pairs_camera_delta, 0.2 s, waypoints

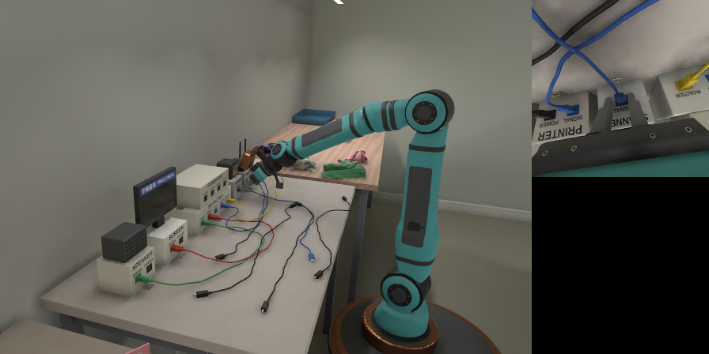R -86 43 1630, -70 58 41, -29 29 -91, 26. Camera 602, 4 -95 -31

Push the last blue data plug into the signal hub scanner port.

position x=+1 y=-2 z=-1 rotation rx=+0.0 ry=+0.1 rz=+0.0
